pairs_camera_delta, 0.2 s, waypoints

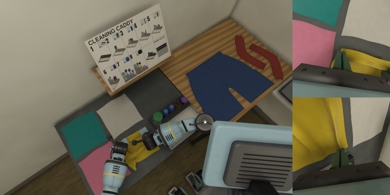R -12 227 1157, -15 -8 99, -53 -83 -15, 2. L -173 306 1115, -17 18 97, 80 -55 24, 3. Base. Camera 1210, 0 -40 -92

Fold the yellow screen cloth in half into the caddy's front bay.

R: position x=-3 y=-4 z=+12 rotation rx=+1.2 ry=-0.5 rz=+0.2 grip=-2 | L: position x=-3 y=-4 z=+14 rotation rx=-0.5 ry=+0.5 rz=-0.2 grip=-3 | base forward=+0 left=+0 turn_left=+0.0
